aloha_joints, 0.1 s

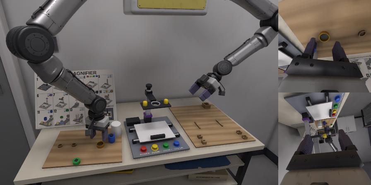R joints -27 64 -69 119 22 -9 -35, -35 -196 231, -4 71 -70, -100 -4 2, 76. L joints -41 40 -40 96 -4 -41 26, -38 301 69, 0 0 -100, 52 86 0, 52. Torso joints 650. Base. Camera -713 288 584, 88 -24 -41, -25 -97 1
[-0.721, 0.707, -0.695, 1.674, -0.072, -0.708, 0.459, 0.55, -0.473, 1.120, -1.200, 2.082, 0.390, -0.152, -0.604, 0.81, 0.650, 0.000, 0.000, 0.000]

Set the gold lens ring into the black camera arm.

[-0.717, 0.700, -0.697, 1.662, -0.074, -0.704, 0.457, 0.55, -0.474, 1.121, -1.199, 2.083, 0.390, -0.152, -0.604, 0.81, 0.650, 0.000, 0.000, 0.000]
